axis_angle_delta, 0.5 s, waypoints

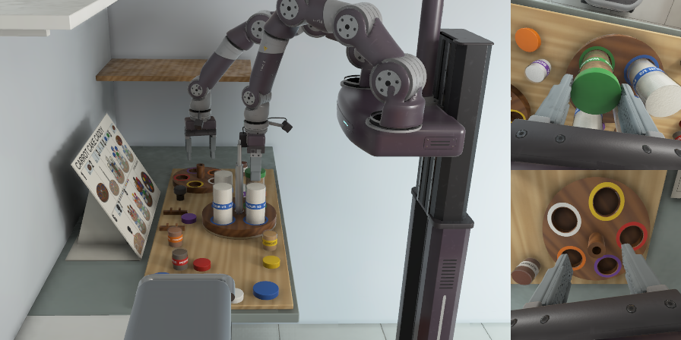R 547 -296 107, 1 0 -100, 98 19 1, 65. L 379 -53 148, 0 0 -100, 1 100 0, 59. Base. Camera 436 1548 798, -3 -93 -37, -100 3 1

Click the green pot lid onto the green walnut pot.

right position: -0.1 0.0 0.1; rotation: 0.09 -0.99 -0.10 0.1
left position: -0.1 0.0 0.3; rotation: -0.90 -0.41 -0.14 0.1; gripper: 4.9
base: 0.0 0.0 0.0
